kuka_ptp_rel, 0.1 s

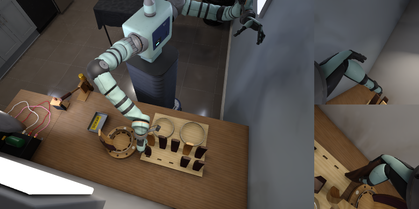R joints -45 125 9 93 106 -53 102, 360 -597 233, -6 19 -98, 32 -93 -20, 8, tips 13 27 105, 18 47 105, 3 48 106. L joints 73 38 -27 93 87 -52 94, 540 -20 603, -4 -98 -22, -99 7 -15, 81, tips 13 10 103, 18 -89 104, 3 -89 105. Torso joints 383. Base. Camera 581 -717 1115, -31 37 -88, 82 57 -5

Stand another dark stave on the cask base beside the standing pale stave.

R: PTP_REL {A1 0.22, A2 -0.14, A3 -0.13, A4 0.10, A5 -0.11, A6 -0.11, A7 0.05}
R: GRIP(0.0)
